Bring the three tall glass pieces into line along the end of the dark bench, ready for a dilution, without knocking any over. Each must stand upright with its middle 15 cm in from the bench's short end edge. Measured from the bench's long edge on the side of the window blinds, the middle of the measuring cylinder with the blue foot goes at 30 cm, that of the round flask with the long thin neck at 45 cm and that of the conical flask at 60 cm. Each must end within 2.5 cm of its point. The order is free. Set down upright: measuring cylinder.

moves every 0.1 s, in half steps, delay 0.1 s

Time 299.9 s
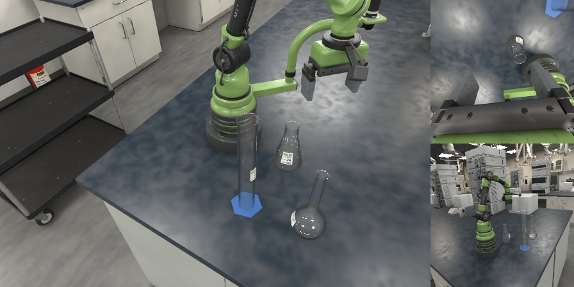C544 R558597385500600500402500480094

hold
R498494499
R493486496
R485468491
R470450484
R453432473
R432424462
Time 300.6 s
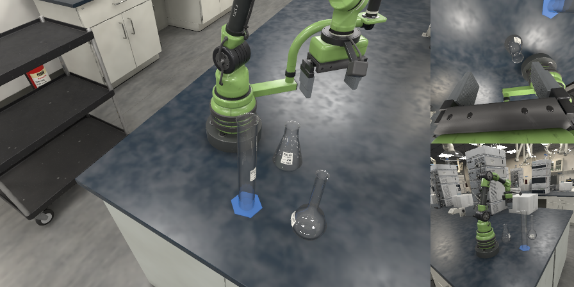C544 R556593384500600500402500480094

R415428452
R398442444
R388462438
R383480434
R380498432
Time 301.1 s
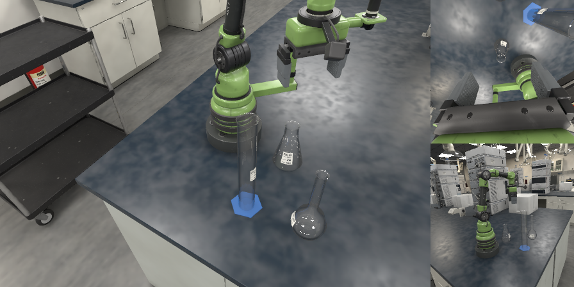C544 R540581375501600500402501480094

R379512434
R385524438
R400534445
R420536458
R444532470
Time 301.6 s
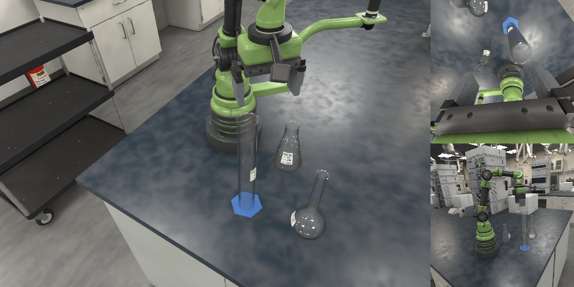C544 R518582363501600500402501480094

R465524481
hold
hold
hold
hold
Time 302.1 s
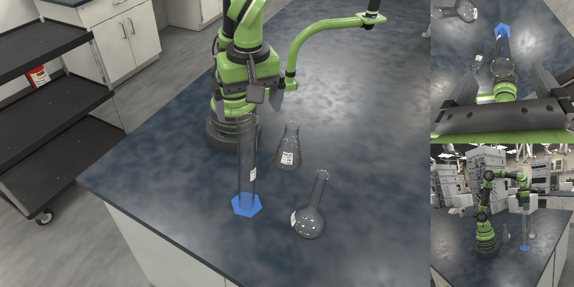C544 R511587359501600500402501480094

R500502500
R500508500
R500518500
R502534501
R502550501
R503558502
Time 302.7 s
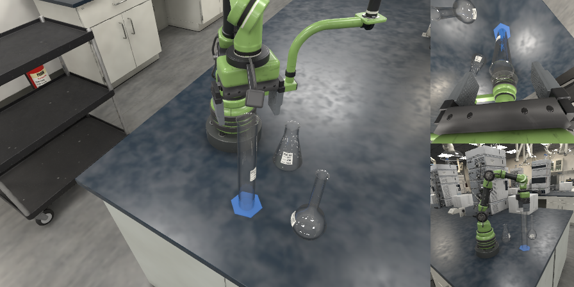C544 R511589359500600500402500480094

R502556501
R502546501
R502534501
hold
hold
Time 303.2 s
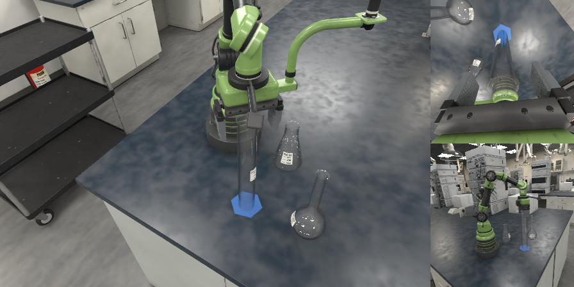C544 R511599359500600500402500480094

hold
R500502500500500500460
R500500500500500500460
R500500500500500500460
R500500500500500500460
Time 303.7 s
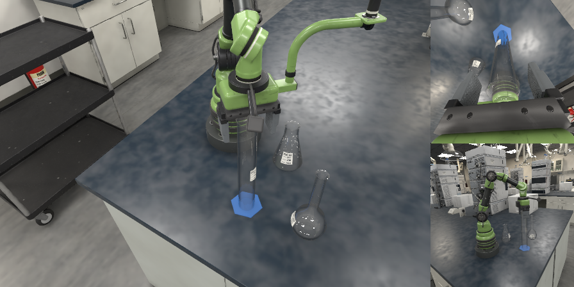C544 R511600359500600500402500480073

R500500500500500500460
R500500500500500500490
R500498500500500500490
R500490500500500500490
R500476500
R500452500
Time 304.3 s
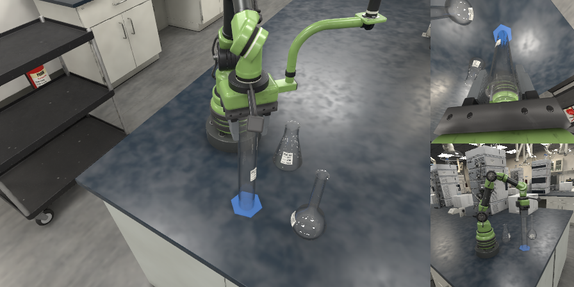C544 R511600359500600500402500480046

R500436500
R500434500
R500446500
R500466500
hold
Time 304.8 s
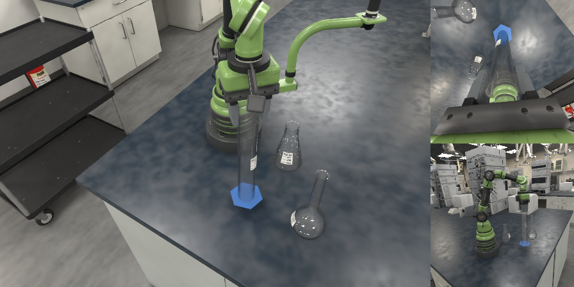C544 R511590359500600500402500480046

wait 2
R500498500
hold
R497498501
R488500504
R474500512
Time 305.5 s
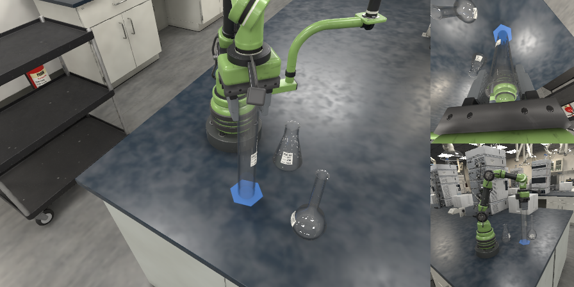C544 R511588359500600500402500480046

R446500523
R418500536
R391500547
R374502556
R363508561
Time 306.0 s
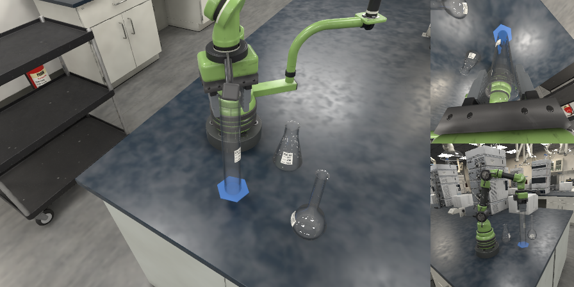C544 R500588364501600500402501480046

R363518561
R375534557
R394548549
R427554535
R457552520
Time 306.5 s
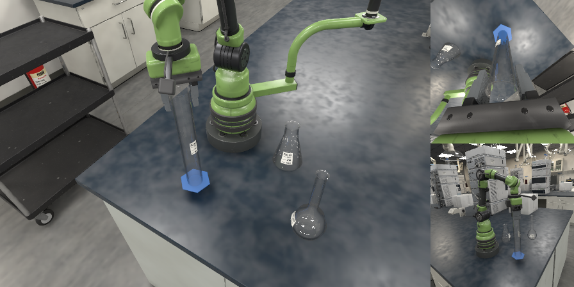C544 R476592374501600500402501480046

R480542509
R492530505
hold
R499508502
hold
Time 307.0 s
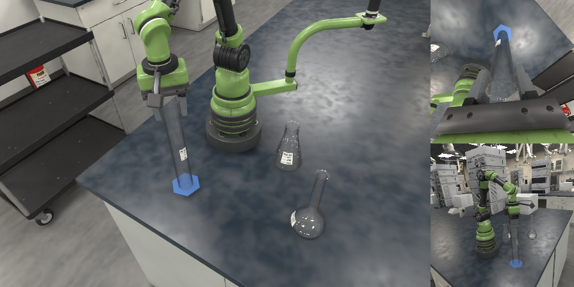C544 R470600377500600500402500480046

hold
hold
R500502500500500500540
R500502500500500500540
R500500500500500500540
R500502500500500500525
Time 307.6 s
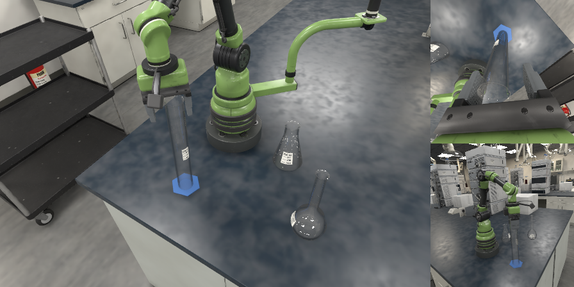C544 R470600377501600500402501480080

hold
hold
hold
hold
R500488500
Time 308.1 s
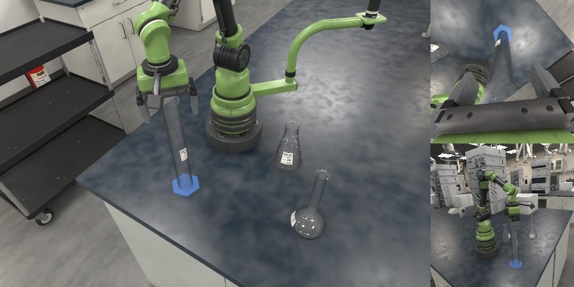C544 R470600377501600500402501480094

R501472498
R504444498
R510426495
R530426486
R555440473
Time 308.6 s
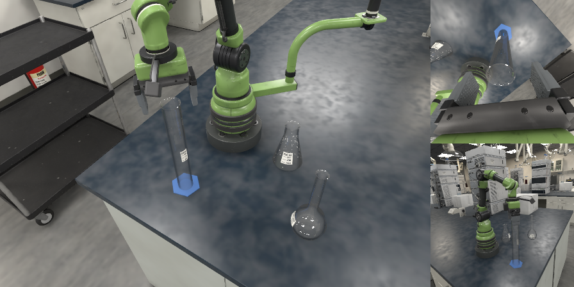C544 R471592376500600500402500480094

R586462457
R609482445
R626494437
R634498435
R638500433
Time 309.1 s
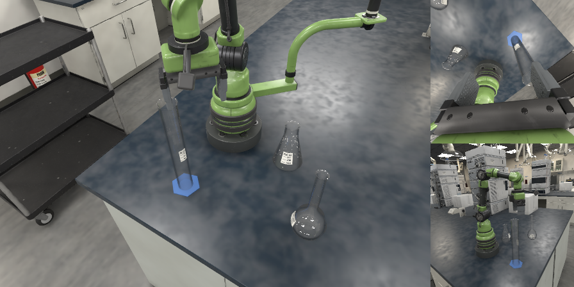C544 R489586367500600500402500480094

R640502434
R639506431
R639510431
R638522433
R635536433
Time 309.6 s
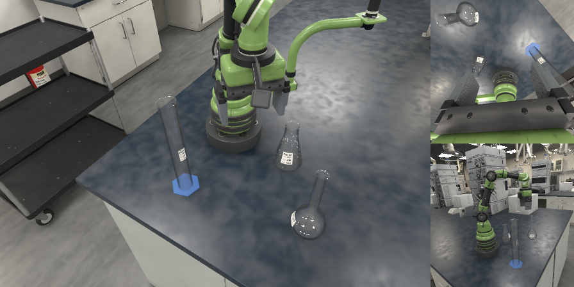C544 R515586354500600500402500480094

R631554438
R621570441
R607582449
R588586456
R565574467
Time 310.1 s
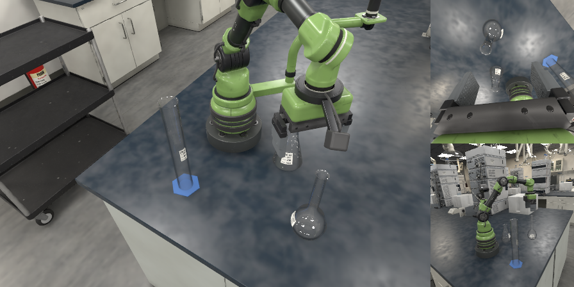C544 R538598343500600501402500480094

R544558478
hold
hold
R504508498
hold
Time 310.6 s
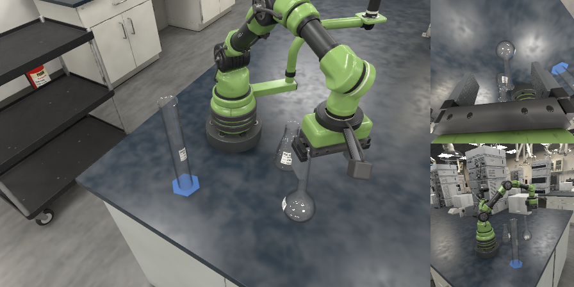C544 R545606339500600500402500480094

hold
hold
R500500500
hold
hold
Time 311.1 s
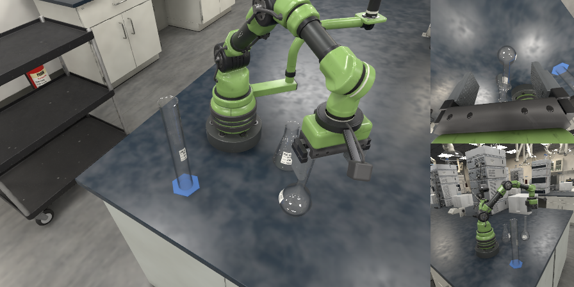C544 R545607339500600500402500480094

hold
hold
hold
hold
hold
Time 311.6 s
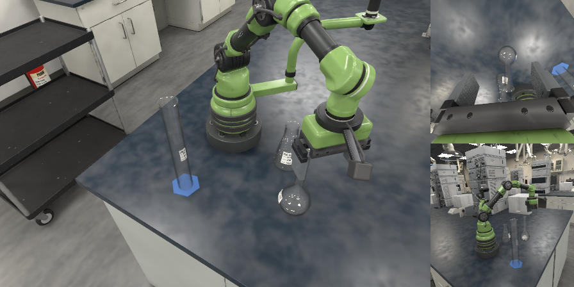C544 R545607339500600500402500480094

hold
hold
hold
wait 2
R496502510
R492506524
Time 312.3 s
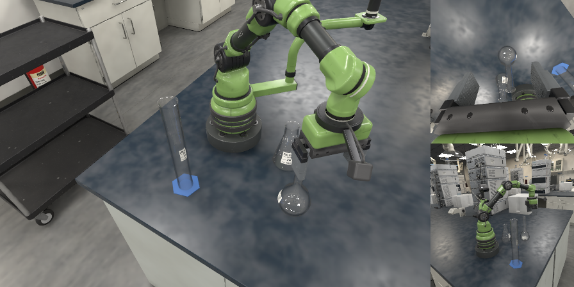C544 R545607339500600500402500480094

R485514547
R479520567
R476528577
R475534574
R482544555
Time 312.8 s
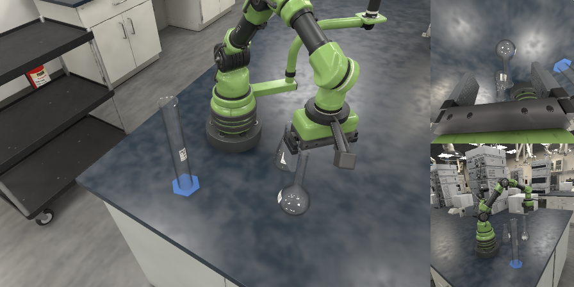C544 R542609348501600500402500480094

R489552533
R495550516
R497542505
R499526502
hold
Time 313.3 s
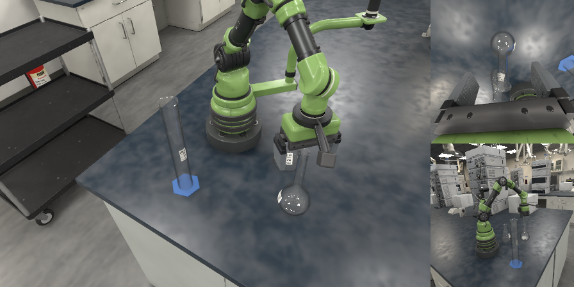C544 R540618355500600500402500480094

hold
R500502500500500500460
R500500500500500500460
R500500500500500500460
R500500500500500500460
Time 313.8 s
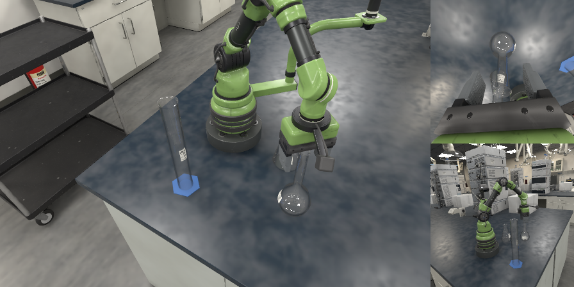C544 R540620355501600500402500480058

R500500500500500500460
R500500500500500500460
R500500500500500500460
R500500500500500500460
R500500500500500500475
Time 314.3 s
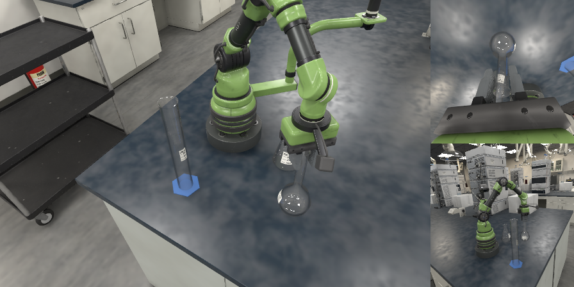C544 R540620355501600500402501480025

hold
R500498500
R500488500
R500476500
R500452500
R500436500
R500434500
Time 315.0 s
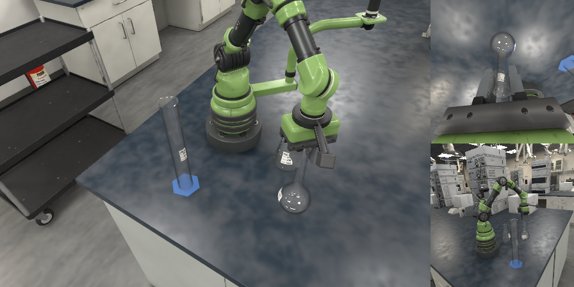C544 R540617355500600500402500480025

R500446500
R500466500
hold
hold
hold
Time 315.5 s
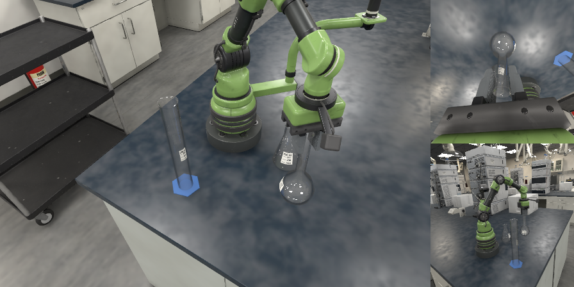C544 R540608355501600500402500480025

hold
R488498500
R476500501
R448500501
R423500502
R395502503
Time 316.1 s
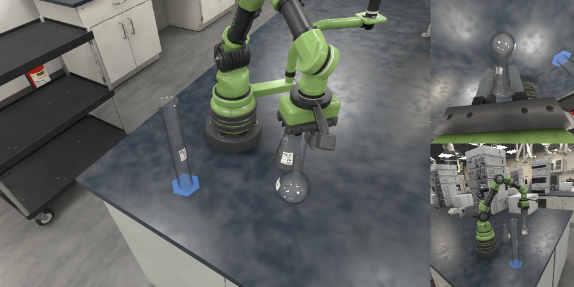C544 R537607355501600500402501480025

R375506505
R365514505
R364524507
R381538506
R404550504
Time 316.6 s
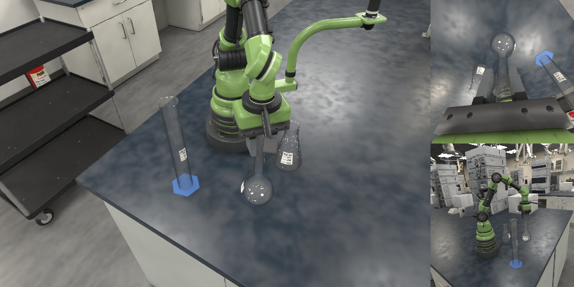C544 R514609356501600500402501480025

R437552503
R466548502
R485536502
R494526501
hold
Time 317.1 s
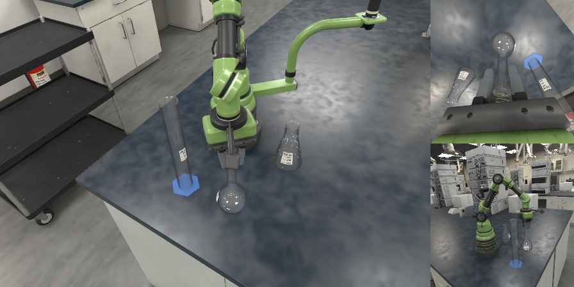C544 R502618356501600500402501480025

hold
hold
hold
R500502500500500500540
R500500500500500500540
R500500500500500500540
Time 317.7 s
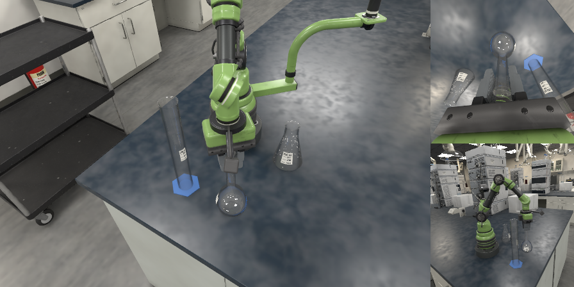C544 R501620356501600500402501480031

R500500500500500500540
R500500500500500500528
hold
hold
hold
R500488500
